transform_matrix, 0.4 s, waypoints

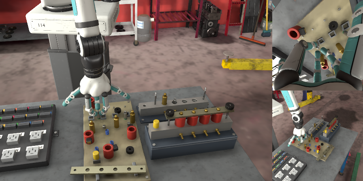R 397 194 911, 0 0 -100, 97 25 0, 18, tips 0 -17 147, 112 -37 129, 10 14 147, -10 14 147, -112 -36 129. Camera 1068 368 1477, -81 -5 -58, -6 100 1
matrix: -0.248 0.969 -0.004 0.397 0.969 0.248 0.002 0.194 0.003 -0.003 -1.000 0.911; gripper: 0.018; thumb: 0.000 -0.017 0.147; index: 0.112 -0.037 0.129; middle: 0.010 0.014 0.147; ring: -0.010 0.014 0.147; little: -0.112 -0.036 0.129

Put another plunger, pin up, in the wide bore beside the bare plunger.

matrix: -0.247 0.969 -0.003 0.397 0.969 0.247 0.003 0.194 0.004 -0.002 -1.000 0.898; gripper: 0.008; thumb: 0.000 -0.011 0.146; index: 0.112 -0.036 0.130; middle: 0.007 0.010 0.147; ring: -0.007 0.010 0.147; little: -0.112 -0.036 0.130
